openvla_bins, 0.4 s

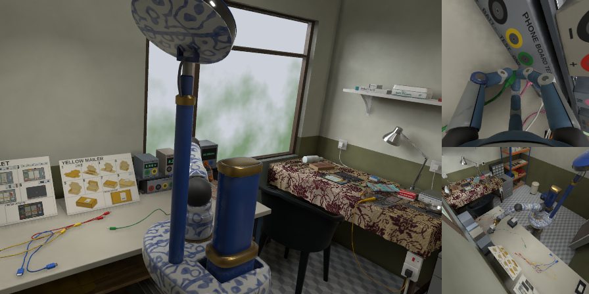R -272 240 2006, -52 40 76, 55 -52 65, 7, tips 0 -14 146, 8 4 145, -9 6 145. Base. Camera 818, 9 -96 -26

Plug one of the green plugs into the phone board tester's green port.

127 128 129 128 128 128 0 128 127 129 129 129 128 126 130 130 128 128 128
